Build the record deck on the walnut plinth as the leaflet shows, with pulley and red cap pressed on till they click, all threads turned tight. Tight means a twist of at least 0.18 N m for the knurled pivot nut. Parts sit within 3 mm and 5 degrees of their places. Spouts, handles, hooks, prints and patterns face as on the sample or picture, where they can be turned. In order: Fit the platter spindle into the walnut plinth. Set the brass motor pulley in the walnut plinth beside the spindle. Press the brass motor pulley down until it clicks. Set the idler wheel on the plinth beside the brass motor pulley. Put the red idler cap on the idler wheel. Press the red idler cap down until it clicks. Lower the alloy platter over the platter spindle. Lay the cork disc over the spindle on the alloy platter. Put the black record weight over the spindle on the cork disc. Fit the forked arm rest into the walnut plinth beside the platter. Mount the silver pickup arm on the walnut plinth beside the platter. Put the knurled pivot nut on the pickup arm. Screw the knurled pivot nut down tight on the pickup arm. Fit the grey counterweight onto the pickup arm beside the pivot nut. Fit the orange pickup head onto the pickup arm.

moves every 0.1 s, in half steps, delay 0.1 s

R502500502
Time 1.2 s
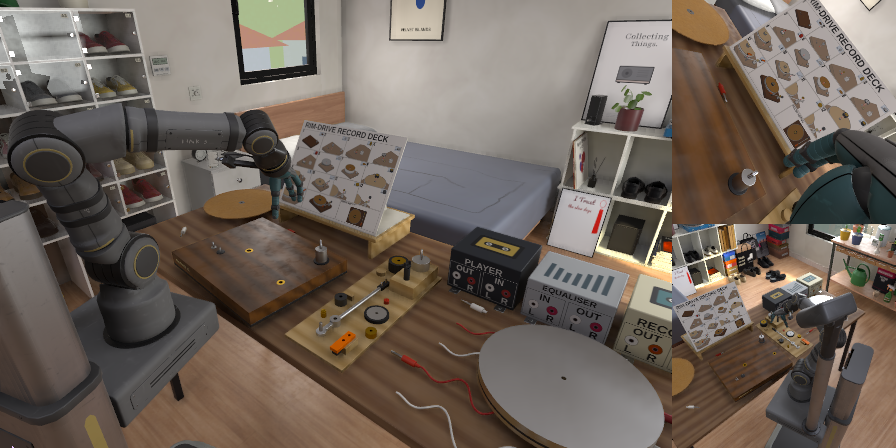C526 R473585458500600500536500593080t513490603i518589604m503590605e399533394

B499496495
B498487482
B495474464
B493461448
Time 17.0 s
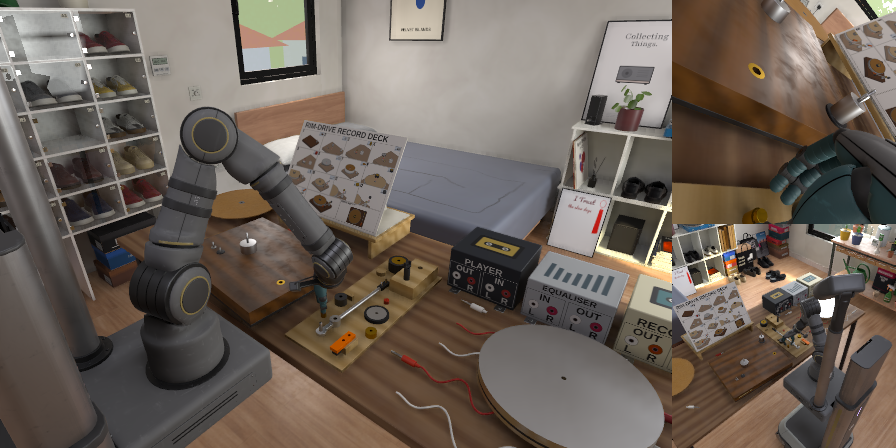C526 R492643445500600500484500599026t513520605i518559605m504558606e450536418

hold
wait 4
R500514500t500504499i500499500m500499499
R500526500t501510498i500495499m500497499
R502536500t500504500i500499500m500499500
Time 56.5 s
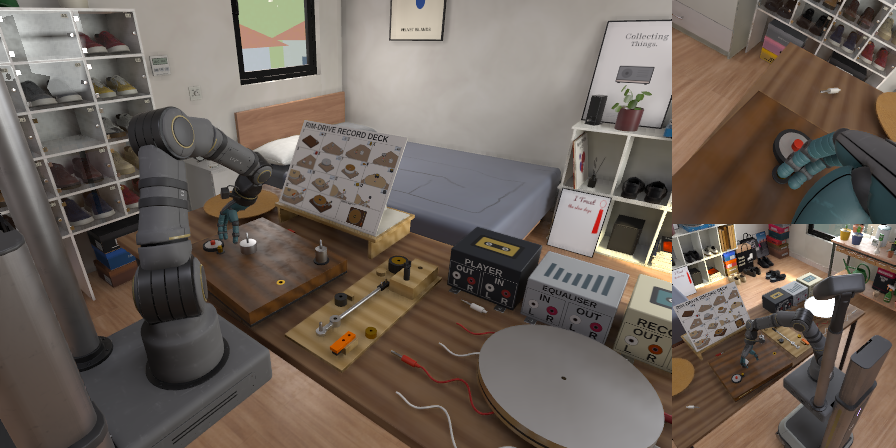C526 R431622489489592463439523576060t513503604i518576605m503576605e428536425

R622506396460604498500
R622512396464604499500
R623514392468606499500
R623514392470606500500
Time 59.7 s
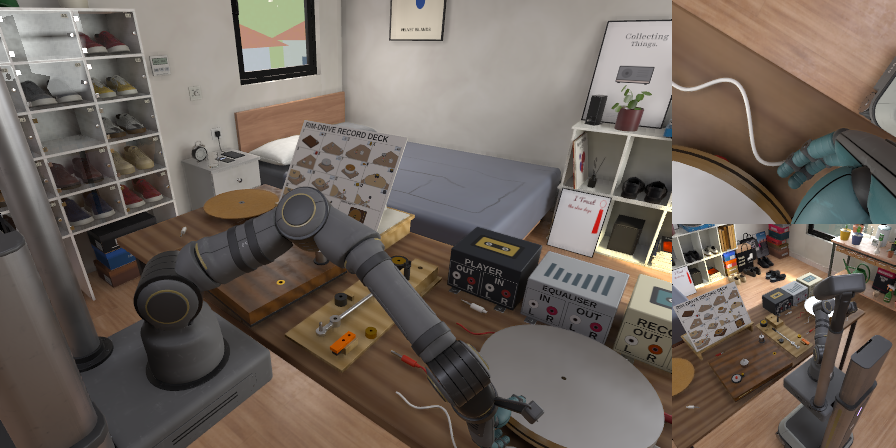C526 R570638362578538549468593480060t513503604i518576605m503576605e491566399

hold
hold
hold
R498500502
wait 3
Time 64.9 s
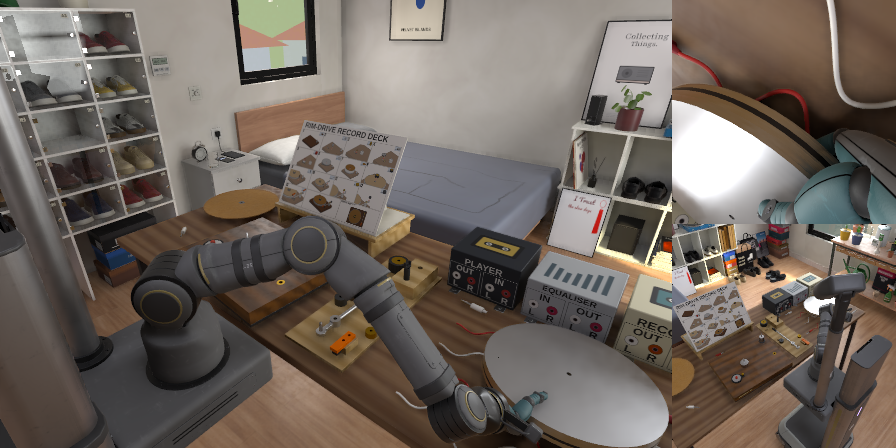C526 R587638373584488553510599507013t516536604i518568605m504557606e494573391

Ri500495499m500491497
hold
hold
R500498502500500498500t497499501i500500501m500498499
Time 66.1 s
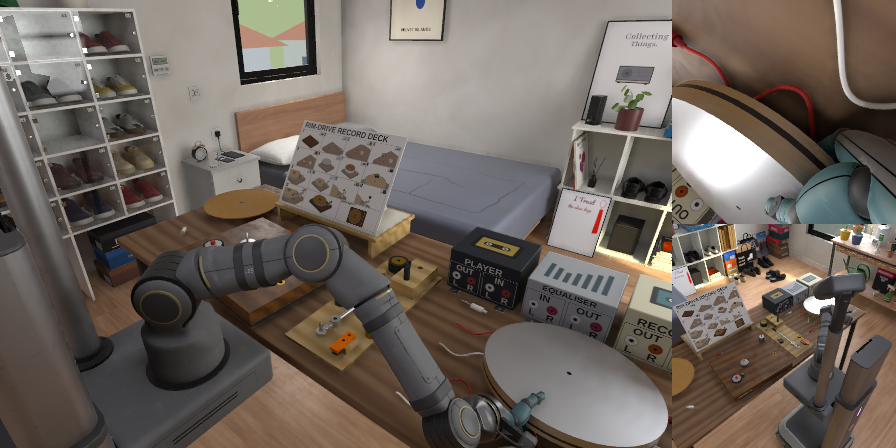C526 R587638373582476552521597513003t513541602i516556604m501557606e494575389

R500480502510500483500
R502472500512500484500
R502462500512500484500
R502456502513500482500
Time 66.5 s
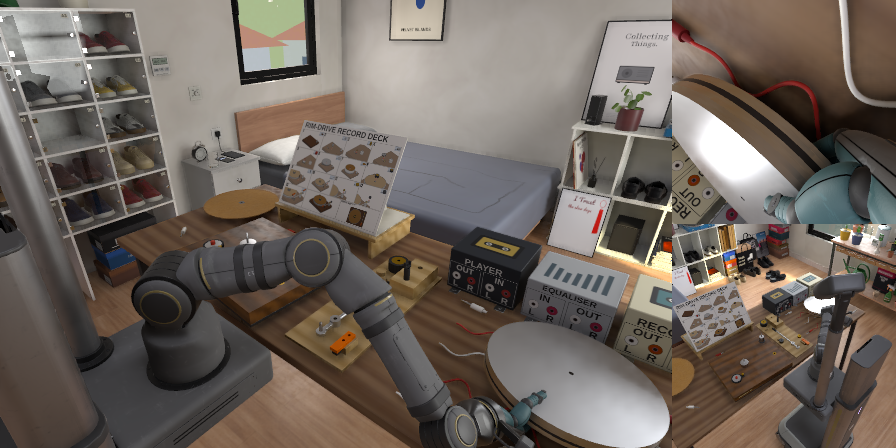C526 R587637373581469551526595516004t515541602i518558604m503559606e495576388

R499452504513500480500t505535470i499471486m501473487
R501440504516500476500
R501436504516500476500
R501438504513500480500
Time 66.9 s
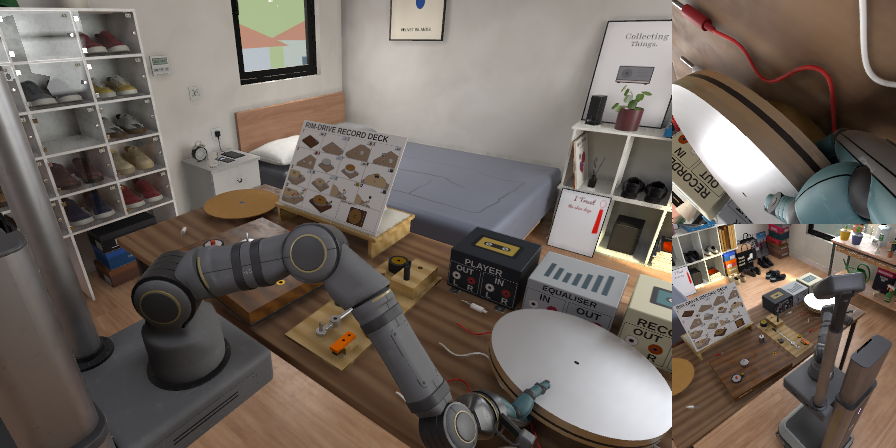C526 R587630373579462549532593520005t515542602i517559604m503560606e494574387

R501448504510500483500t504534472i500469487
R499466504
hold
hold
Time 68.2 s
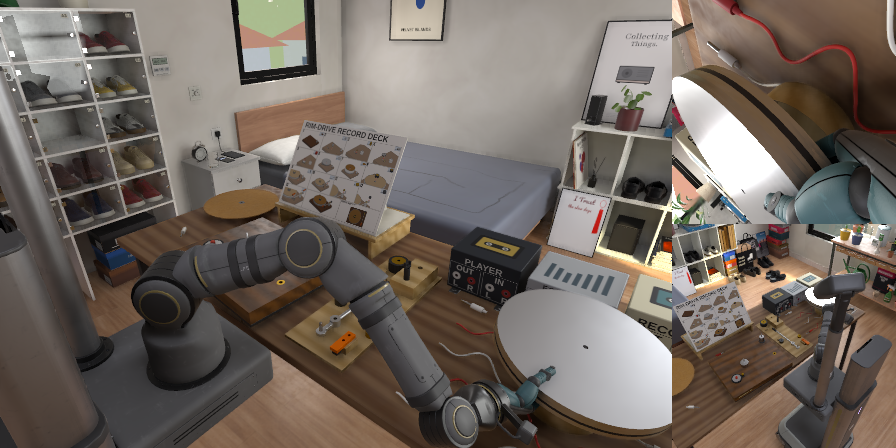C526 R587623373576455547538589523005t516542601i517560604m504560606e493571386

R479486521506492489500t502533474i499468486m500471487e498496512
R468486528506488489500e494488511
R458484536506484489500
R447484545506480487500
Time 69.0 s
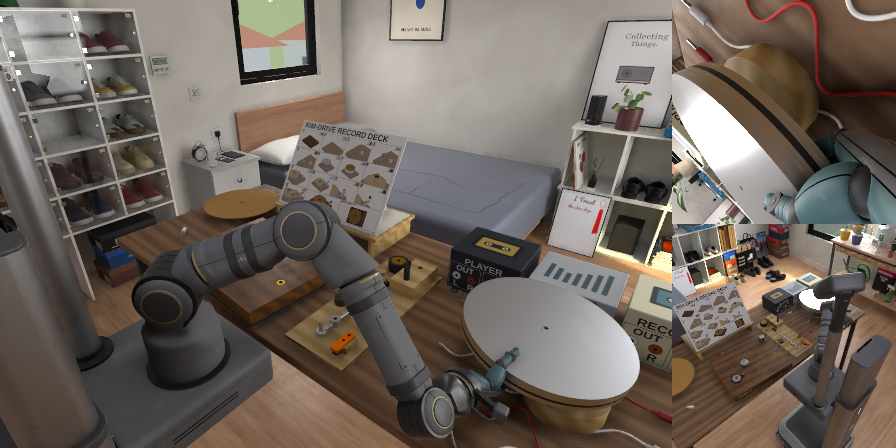C526 R574621384567455558535589528005t515542602i518560604m505561607e490564390

R404478581504464486500t501532475
R403480583506464487500
R403480583506464487500
R401480583506464489500
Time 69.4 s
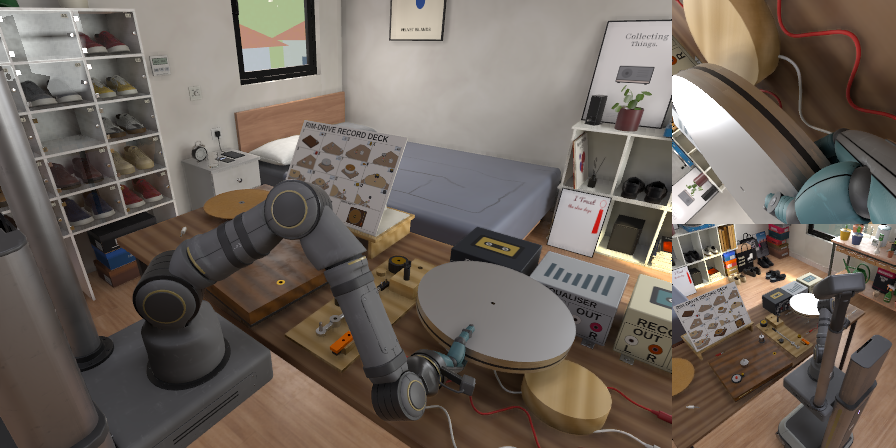C526 R559619397555455571531589533005t515542602i518560604m504561606e487558395

R401478583506464489500
R401478585508464489500
R401480585508464489500e476474529
R401480585510464489500
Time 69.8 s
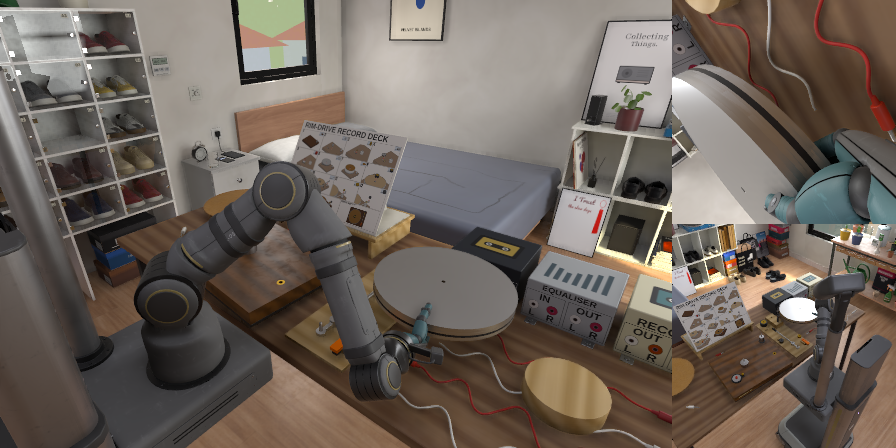C526 R542617410539456581526589537005t515542602i518560604m504561606e482552399

R401480583509464491500
R401480583509462491500
R401480583509462491500t501531476m500470485
R401482585509462491500
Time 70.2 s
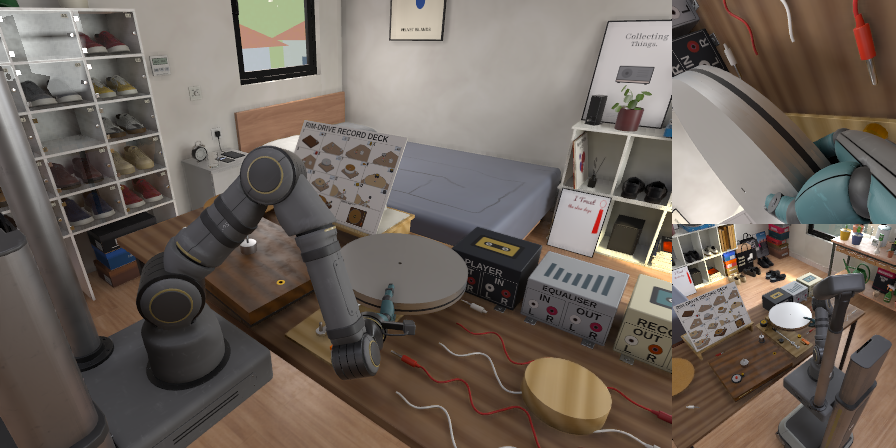C526 R526615424521456587520589540005t515542602i518560604m504561606e477547403

R401482585509464493500
R399482585509464493500e466478525
R399482585509464495500e464480525
R399482585511464495500e466482523
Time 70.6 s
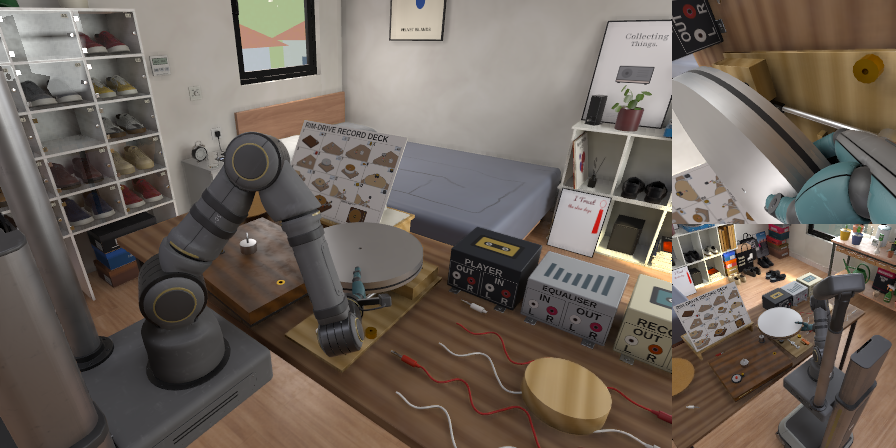C526 R510613437502457590514589543006t514542602i518560604m504561606e470543407

R399482585511464495500e467484519
R399482585511464495500e469484518
R401480585510464497500e469486520
R399480585510464497500
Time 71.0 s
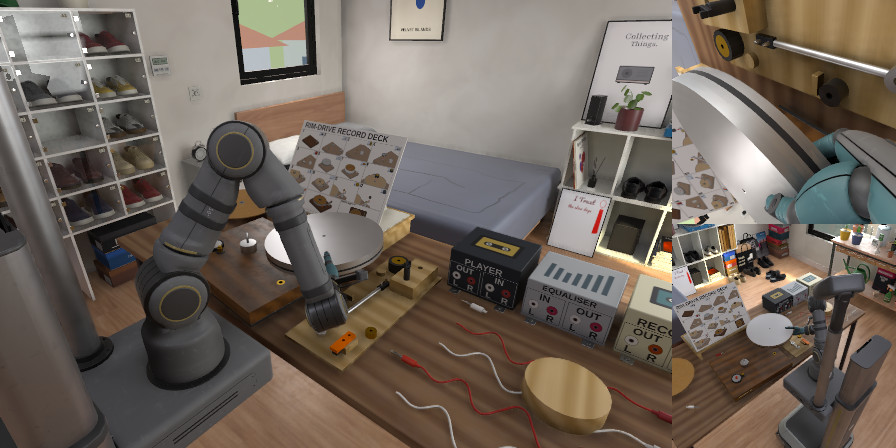C526 R493612451483458589507589544006t514542602i518560604m504561606e463539410

R399482583510464499500t507536469i499469487m501473489
R401482583510464499500
R402484581510464499500
R406486579510466499500
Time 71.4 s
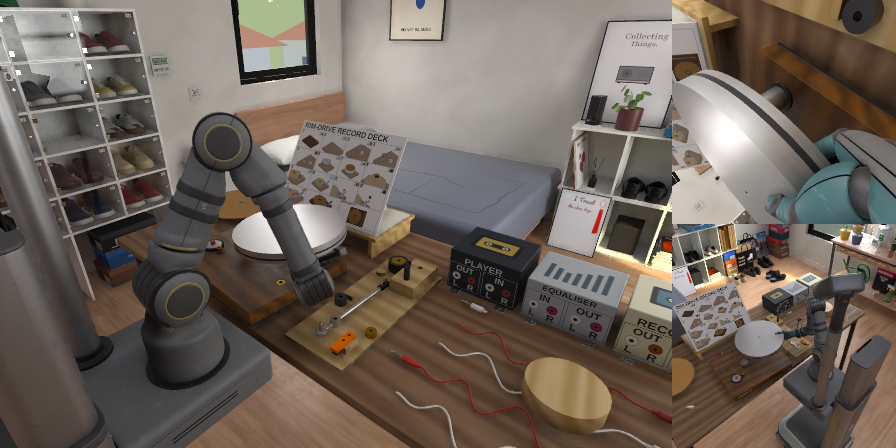C526 R476610465465459584500590544005t514542601i515561604m498560606e456536412

R415494573512468502500t505534471i503466486
R422504566512472504500
R434512555510476503500
R443518546510480503500
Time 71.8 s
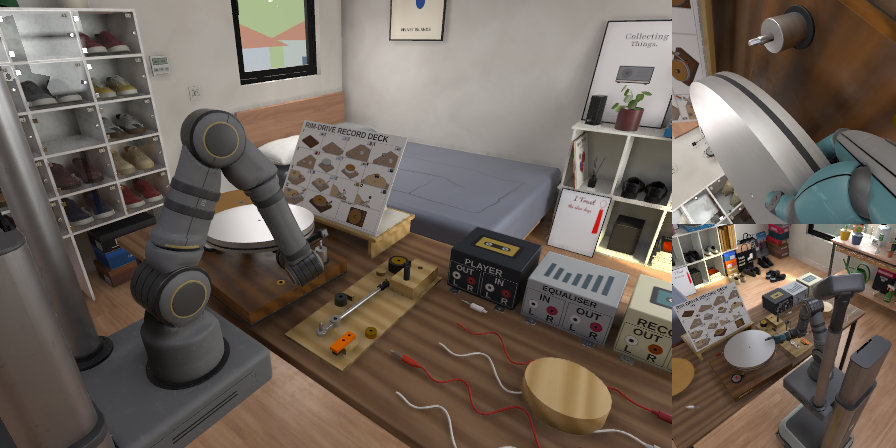C526 R461610477449459576494589544005t515543601i514562604m497560606e453535415

R456522536509486505500t504533471i503466485m507473488
R466524525509488505500
R479526517
R489524508t502533471
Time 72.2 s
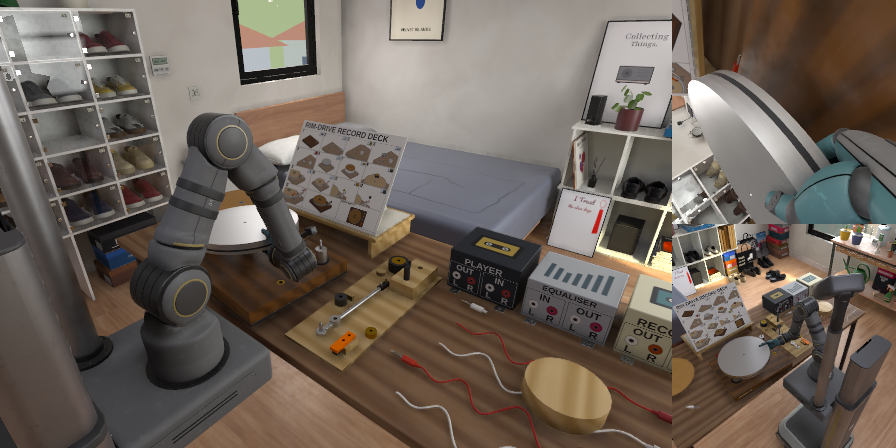C526 R453614484441460570491590543005t516543601i516561605m502561607e454538421

R493520503509498507500
R496512499
hold
hold
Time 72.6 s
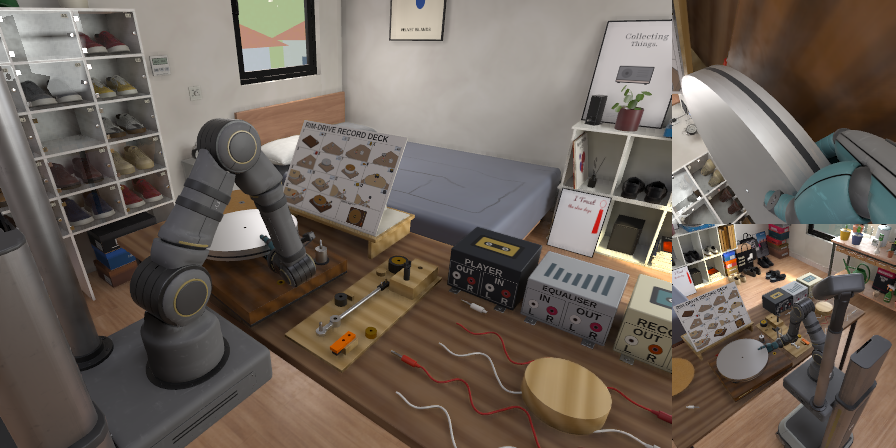C526 R452619485440460569490590543006t517543601i516561605m504562607e456542425

Rt500533472i500467486
hold
R500490500
hold
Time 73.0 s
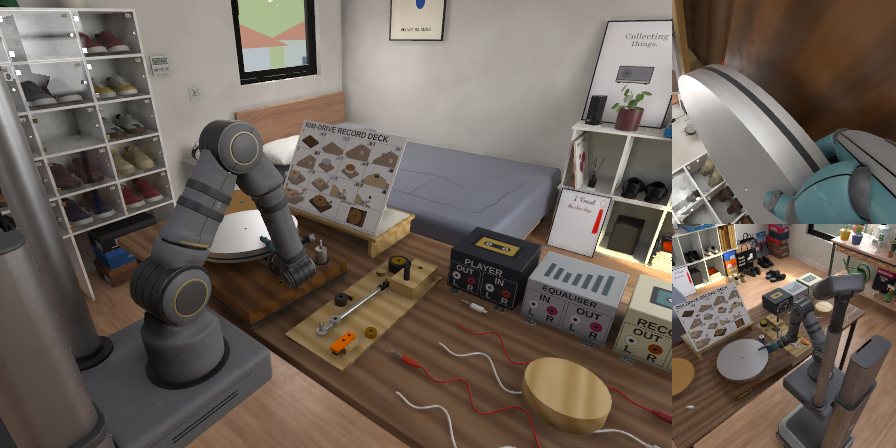C526 R451620485440460569490590543006t517543601i517561605m505562607e456542425

R500492500
R500494500511500506500
R502496500513500506500
R504500499516500504500
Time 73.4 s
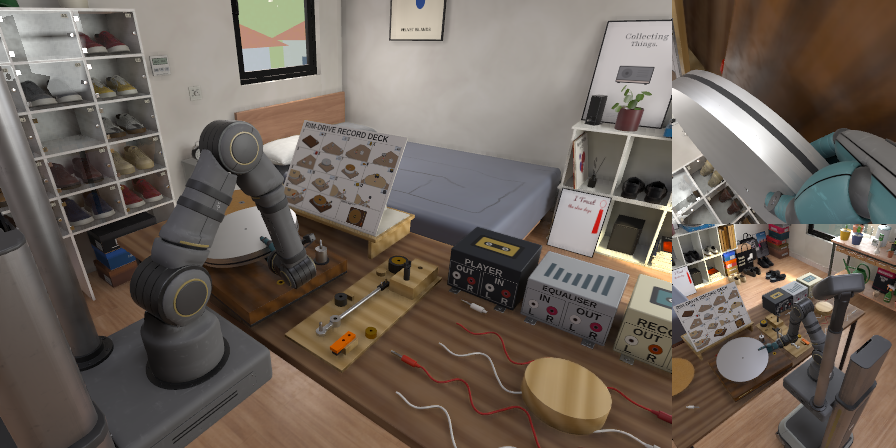C526 R452620485440460569490590543006t516543601i519561605m506563607e456542426

R506502499516500504500
R504500499517500508500
R504498499514500512500
hold
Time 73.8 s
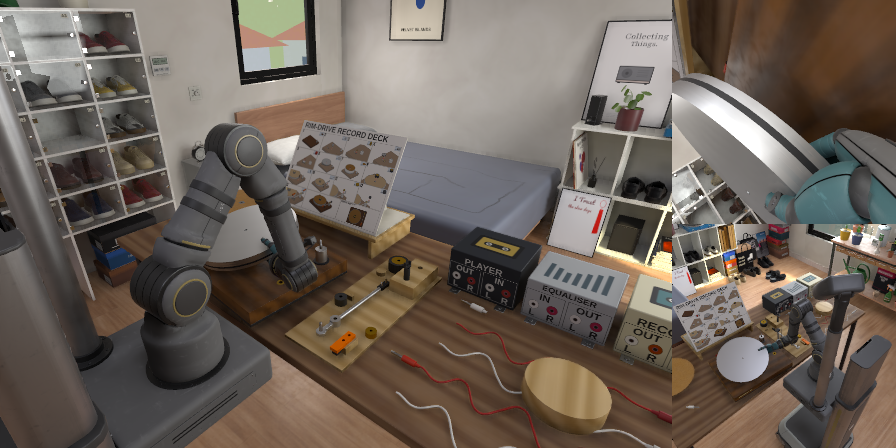C526 R452621485440458568491588546006t515543601i519560605m506563607e458544427

hold
hold
R498492500511500508500
R498492500511500510500
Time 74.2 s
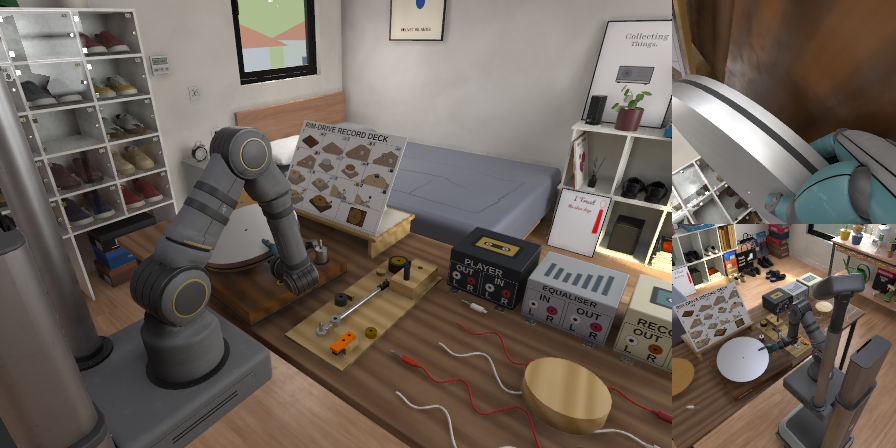C526 R453622484441456567489587547006t515543601i519560605m506563607e460545428

hold
R498490500509500509500
R498490500509500509500
hold
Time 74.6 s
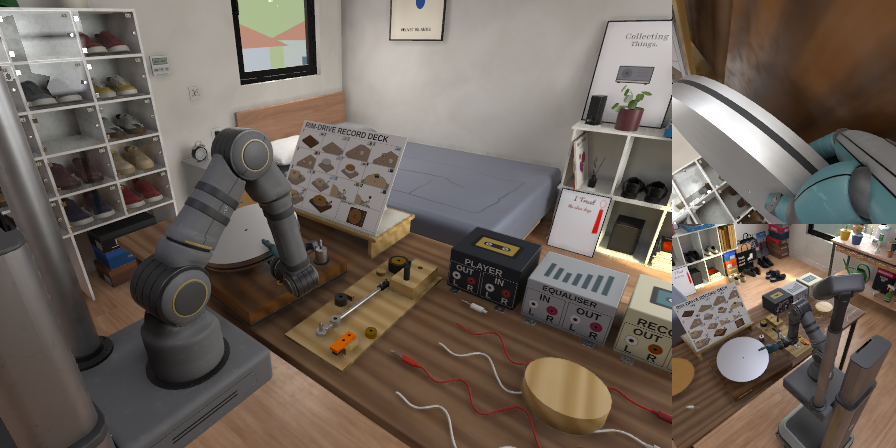C526 R453622484441455567487587547006t515543601i519560605m506563607e460546428

hold
Rt502533473i498469486m498469486
hold
R498488498
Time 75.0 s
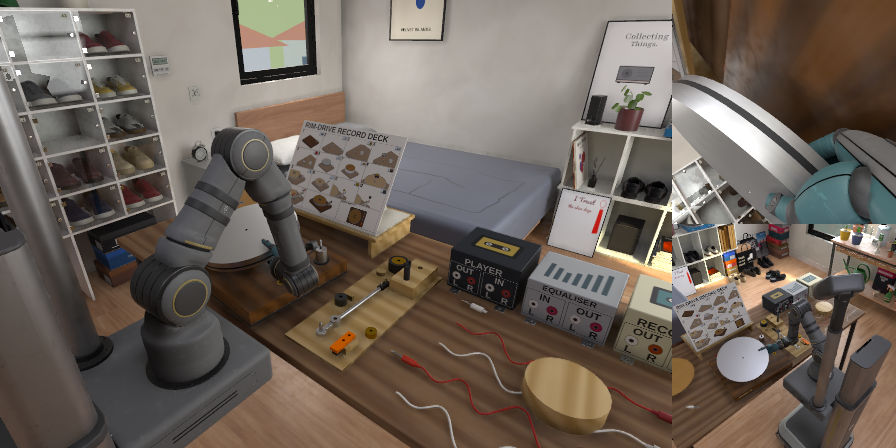C526 R453622484442455568487587547006t515543601i519560605m506563607e460546428

hold
hold
hold
R498490500511500510500
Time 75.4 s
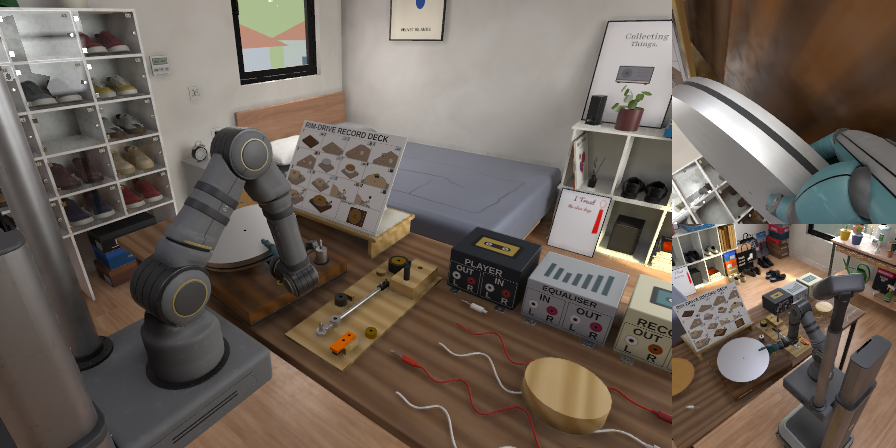C526 R453622484442455567487587547006t514543601i517561604m504563607e460546428

hold
R500490500508500511500
R502490500508498513500
R502490500506498515500
R502490500506498517500
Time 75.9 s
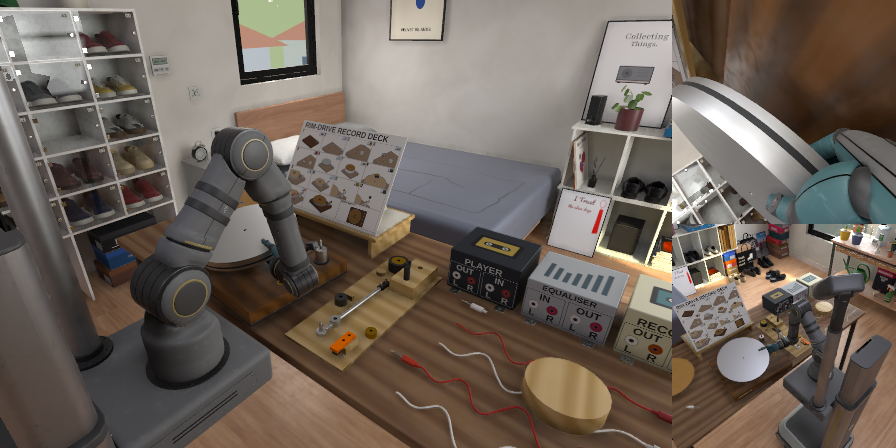C526 R453622484442454568486587547006t514543601i517561604m504563607e460546428

R500490500505500519500
R502490500505500519500
R500490500505500519500
R502490500506500517500
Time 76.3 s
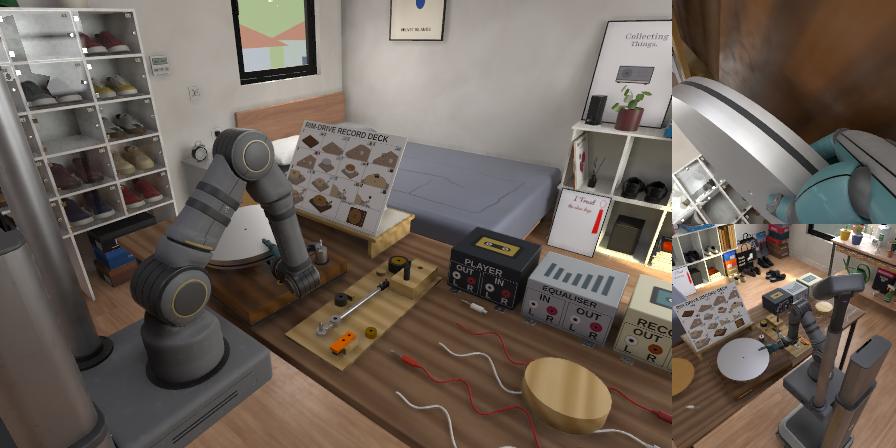C526 R453621484445452569480587545006t514543601i517561604m504563607e461546428

Re497502506
R500490500508500511500t503532474e495502505
Re495502505
R498490500509500509500
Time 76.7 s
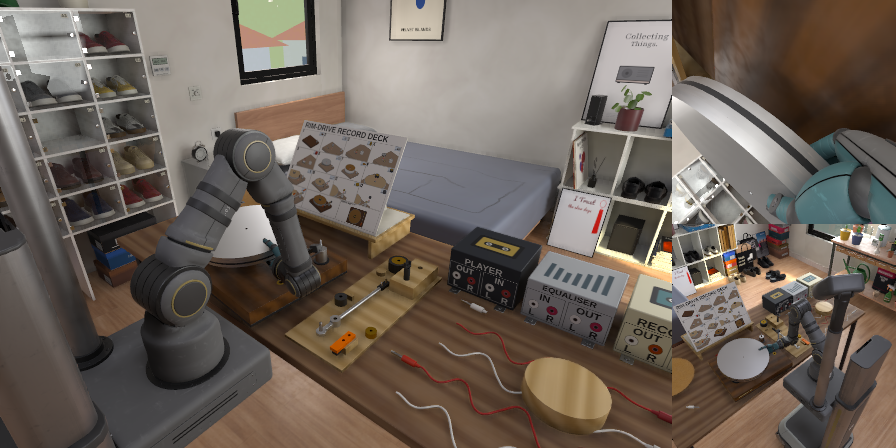C526 R454621484447452570477587543006t514543601i517561604m505563607e461547428

hold
hold
hold
R498492500
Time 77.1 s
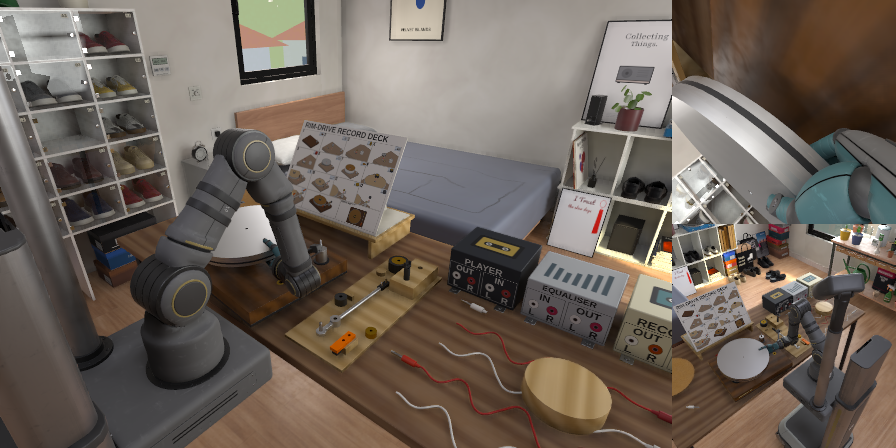C526 R454621484448452570476587543006t514543601i517560604m505563607e461547429

R496494499507498509500
R496496499506498511500
R496500499
R498502500506500511500
R498504500
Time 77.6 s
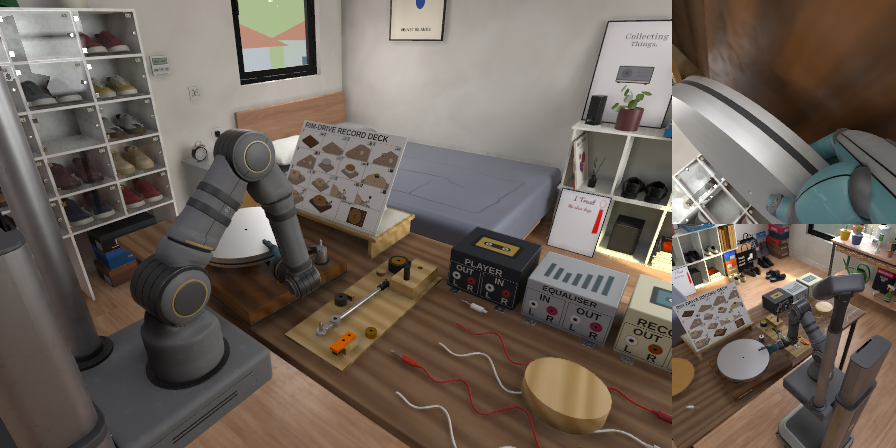C526 R454622484448452570475588541006t514543601i517560604m505563607e461547429

R500502500507500509500
R498502500505500509500
R498502500503500508500
R498502500501500508500
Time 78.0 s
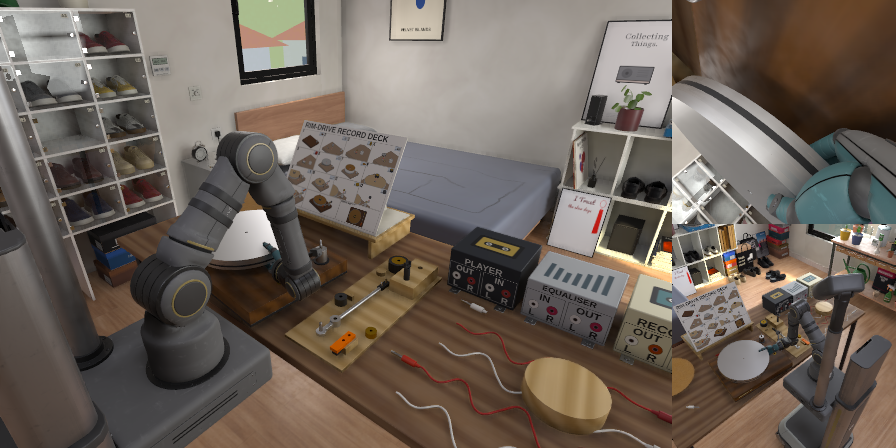C526 R454624484448453571474588540006t514543601i517560604m505563607e462548430

R498500500501500508500
hold
R500492498511500508500t503532475m499469485
hold
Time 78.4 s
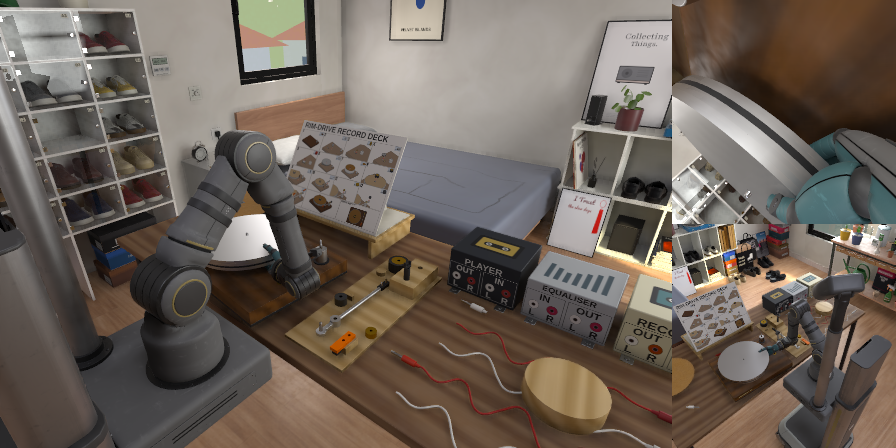C526 R454625485449456574474590536006t514543601i517560604m505563607e461547430

hold
hold
R500492500
hold
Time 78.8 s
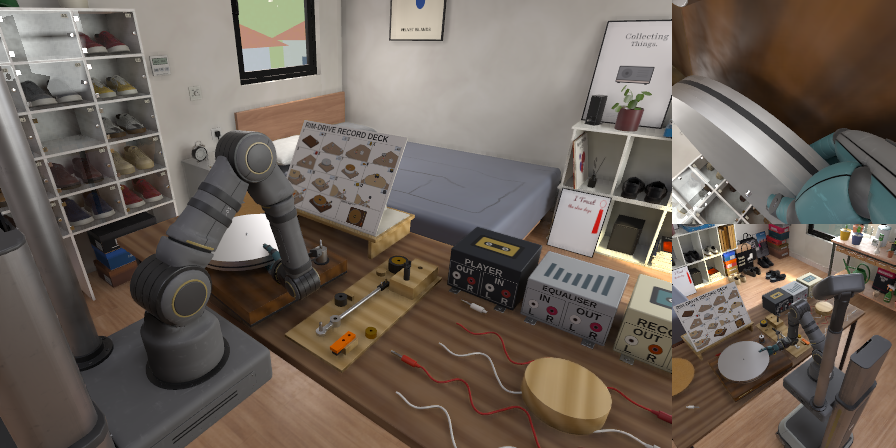C526 R454625484449455573474589537006t514543601i517561604m505563607e461548430

R500498498500500500500t501520488i500482495m499481494
R498498500496500497500t500502499i500498500m500498500
R498496500493500495500t500499500i500501500m500501500
R495494503493500495500t500498500i500499500m501500500
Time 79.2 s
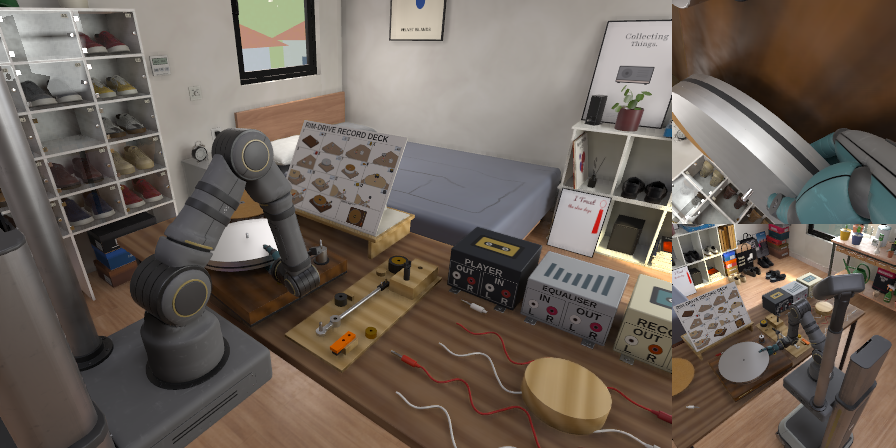C526 R453626484447459575477591533009t514543601i517564605m504565607e460546429

R497494506487500490500t500497501i500499500m501500500
R495496507484500488500t500496501i500499500m500500499
R495496507480500485500t500485502i500504500m500503498
R495496505478500485500t499474503i500511500m499508498
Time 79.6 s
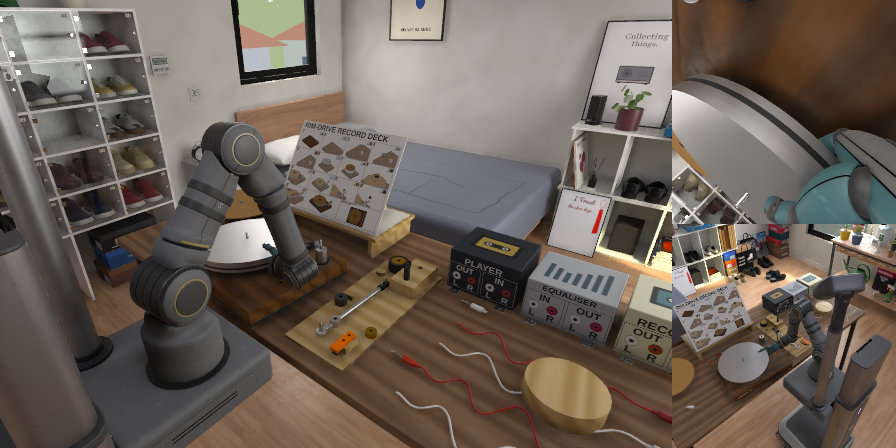C526 R453626485445469578482595526016t514539602i517568605m505569607e457543427

R498496502476500482500t499473502i500515500m498511498
R503496496476500482500t499480501i500513499m498512498
R505496495476502482500t500489500i500508499m498512497
R507498491476502482500t500494500m498511498
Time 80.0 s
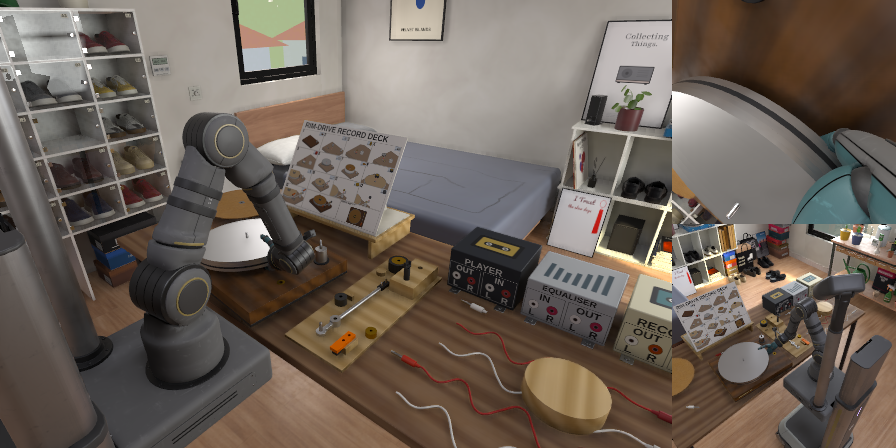C526 R452626486443483580491599514054t513512604i518585604m504573605e451538422

R510500489474502482500i500499501
R510502487474500482500i500496501m499510498
R510502489475500480500i500494502
R510502489475500480500i500493502
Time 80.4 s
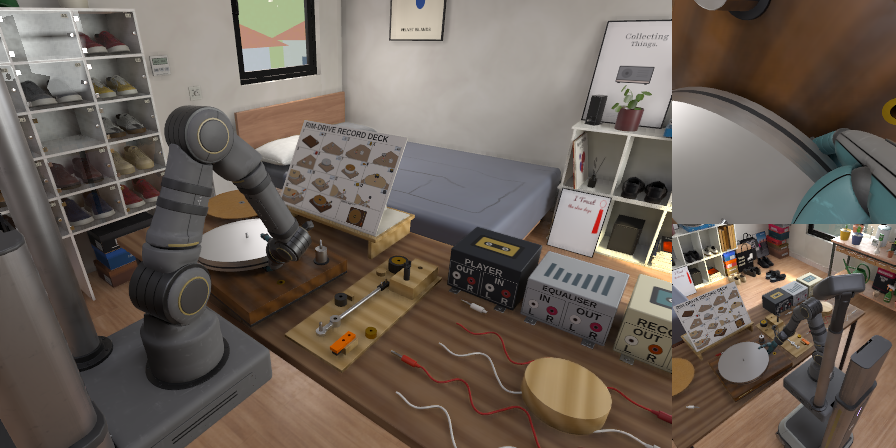C526 R453626484443499582500600501060t513508604i518587604m502576605e447534417

R509502491476500482500i500492502m500509499
R507502491476500482500i500491502m501508499
R507502491476500482500i500491502
R507502491476500482500i500491502m501506499
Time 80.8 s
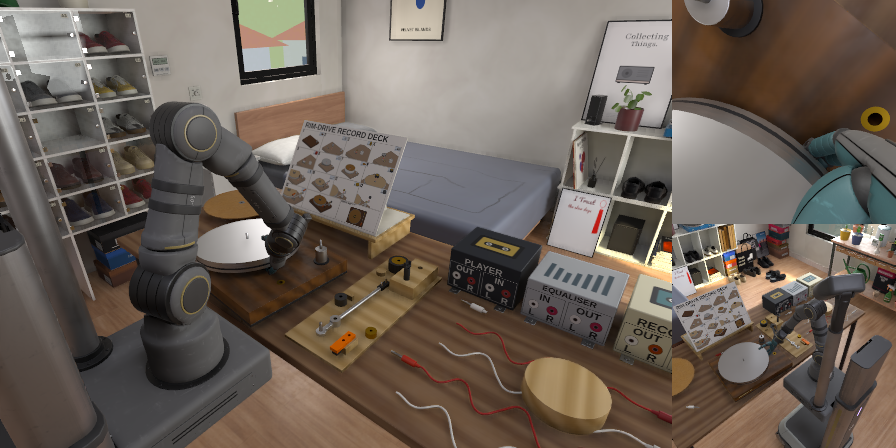C526 R454627483444516581510599487060t513508604i518584605m503578605e443532413

R507502491476500482500m501506500
R507504491476500482500i500492501m501506500
R509504491476500482500i500492501
R509504491478500483500i500491501m500507500
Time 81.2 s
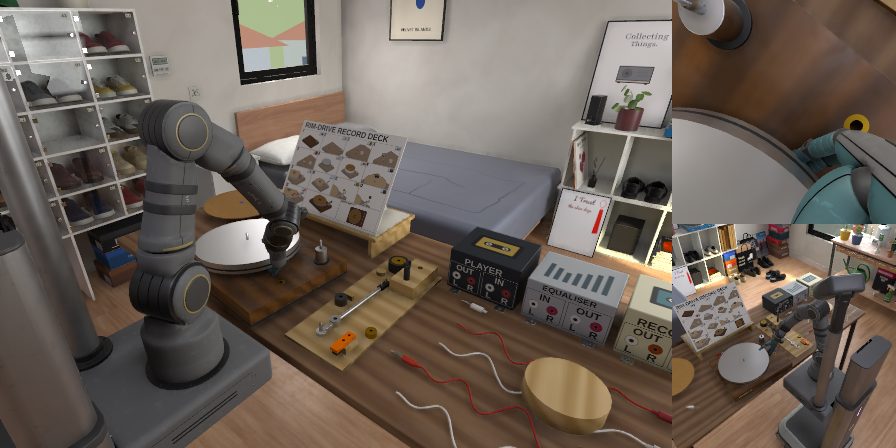C526 R455629481446532578519595474058t513508604i518582605m504576605e440531409

R509502491480500485500
R510502489485500490500
R510502487
R512502484i500496501m500508500
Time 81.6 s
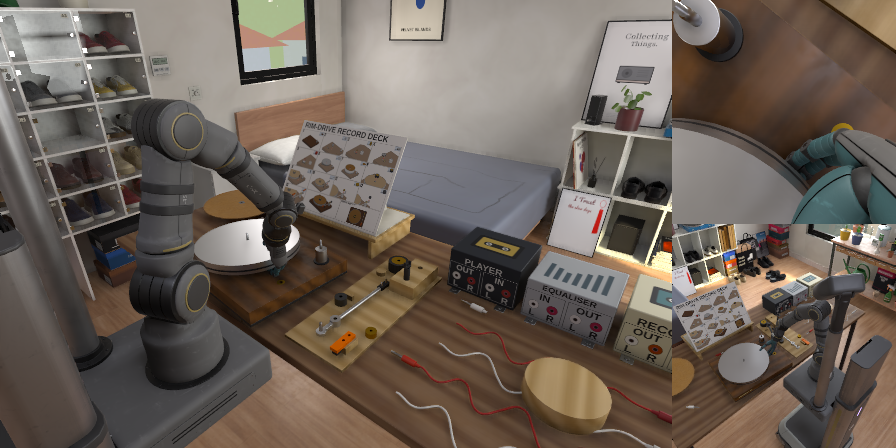C526 R457629480449544574526590464055t513508604i518578606m504575605e439530408

R513502482
R513502482i500498501
R513502482i500499500m499508499
R513500482i500501500
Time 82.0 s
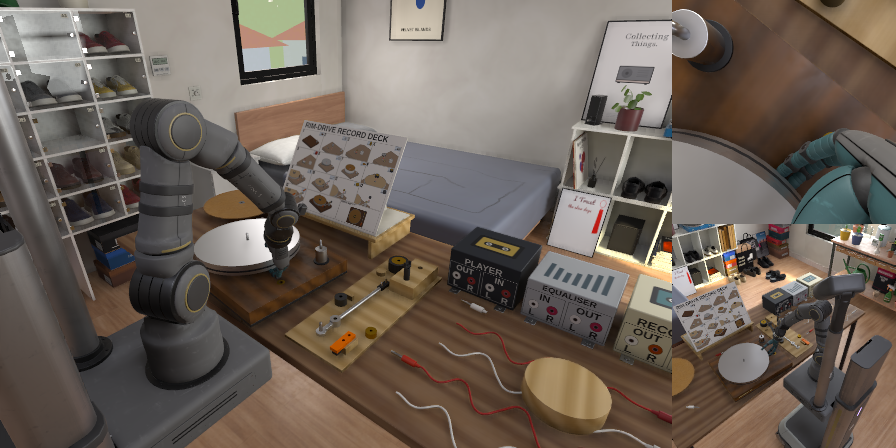C526 R458629477449545573526589463055t513508604i518576607m504576606e439530407

R518492476i500503499
R523482467504500503500i500502499
R525472463i500500499
R523472467506498503500i500498499m500499500
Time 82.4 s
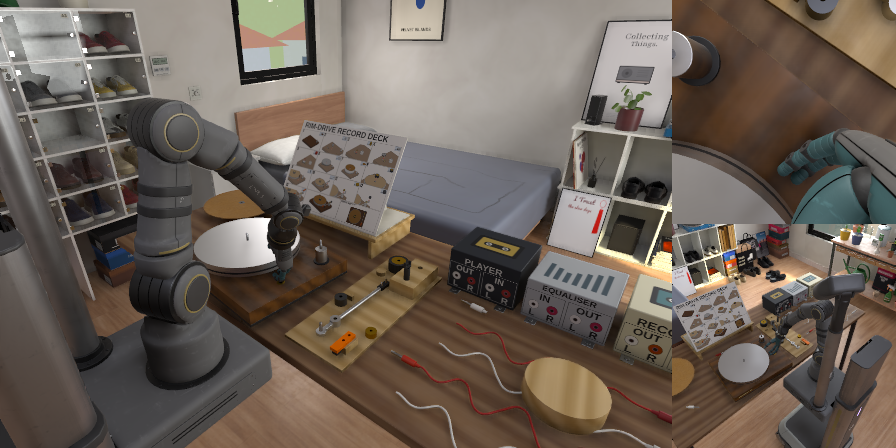C526 R461628473449545574526589464059t513508604i518577606m503582605e439529405

R518476476i500497500m501493500
R510488485i500496500m501490500
Ri500496500m500491500
Ri500496500m500494500
